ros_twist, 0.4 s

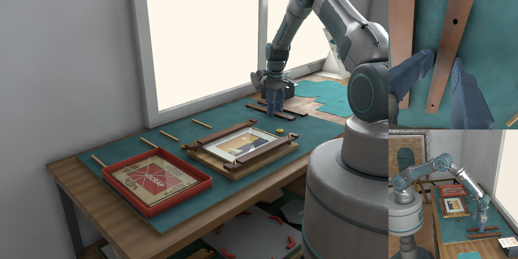R 649 -186 27, -2 9 -100, -21 97 9, 36. Base. Camera -416 672 557, 83 -39 -40, -45 -89 -6

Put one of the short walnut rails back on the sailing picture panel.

twist: {linear: {x: 0.001, y: -0.002, z: -0.006}, angular: {x: 0.00, y: 0.00, z: 0.00}}
gripper: {position: 0.033}
cmd_vel: {linear: {x: 0.000, y: 0.000}, angular: {z: 0.000}}
